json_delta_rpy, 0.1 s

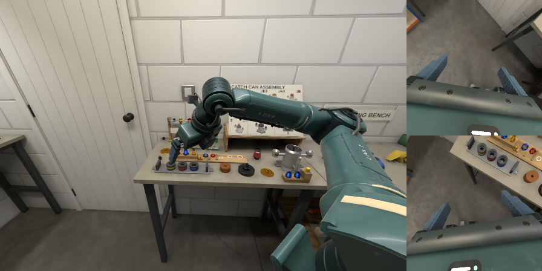R 439 -249 262, 50 5 -86, 9 -100 0, 110. L 438 255 260, 50 -5 -87, -9 -100 0, 110. Base. Head -36 26. Camera 101 -53 505, 72 -53 -44, -59 -81 0

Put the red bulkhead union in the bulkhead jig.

{"right": {"position": {"x": 0.0, "y": 0.3, "z": 0.1}}, "base": {"forward": 20.7, "left": -1.0, "turn_left": -2.2}}
